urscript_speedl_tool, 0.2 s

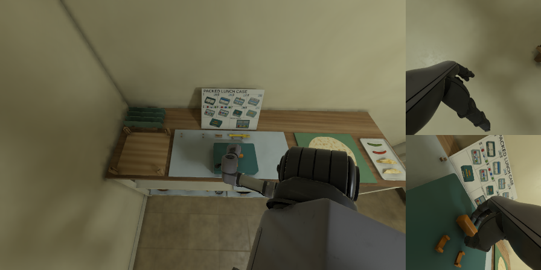R 197 839 355, 45 89 6, -2 -6 100, 33, tips 14 23 124, 23 70 125, 5 71 126, -11 40 66, -27 38 59. L -310 656 -175, -60 80 -3, 77 56 -32, 96, tips 15 12 123, 26 -105 124, 5 -106 125, -16 -106 122, -40 -102 103. Base. Camera 953, 0 86 51, 100 0 0

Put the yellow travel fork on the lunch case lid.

speedl(in_tool([-0.035, 0.004, -0.070, 0.00, 0.00, 0.00]), a=5) # right
rq_move(168) # right
set_thumb([0.000, 0.000, 0.000]) # right
set_index([0.000, 0.000, 0.000]) # right
set_middle([0.000, 0.000, 0.000]) # right
set_ring([0.000, 0.000, 0.000]) # right
set_little([0.000, 0.000, 0.000]) # right
speedl(in_tool([0.000, 0.000, 0.000, 0.00, 0.00, 0.00]), a=5) # left
rq_move(0) # left
set_thumb([0.000, 0.000, 0.000]) # left
set_index([0.000, 0.000, 0.000]) # left
set_middle([0.000, 0.000, 0.000]) # left
set_ring([0.000, 0.000, 0.000]) # left
set_little([0.000, 0.000, 0.000]) # left
set_base([0.000, 0.000, 0.00])
